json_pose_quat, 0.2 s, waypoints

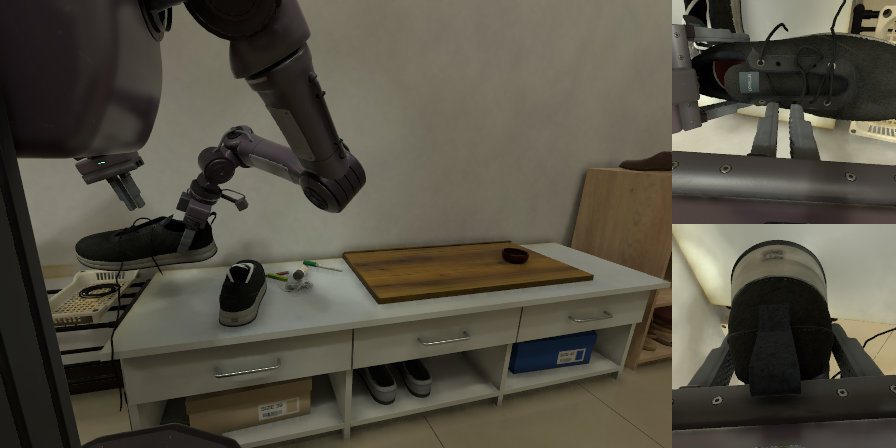R 489 -74 568, 24 42 -88, -97 0 -26, 81. L 487 25 660, 13 -34 -93, 16 94 -32, 10. Base. Camera -331 -235 808, 93 -25 -25, -25 -97 2
{"right": {"position": [0.489, -0.074, 0.568], "rotation": [0.242, -0.705, 0.664, 0.061], "gripper": 0.081}, "left": {"position": [0.487, 0.025, 0.660], "rotation": [0.079, 0.066, 0.981, -0.166], "gripper": 0.010}, "base": [0.000, 0.000, 0.000]}

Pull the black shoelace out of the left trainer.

{"right": {"position": [0.488, -0.074, 0.569], "rotation": [0.247, -0.699, 0.669, 0.061], "gripper": 0.071}, "left": {"position": [0.493, 0.024, 0.661], "rotation": [0.072, 0.030, 0.983, -0.169], "gripper": 0.009}}
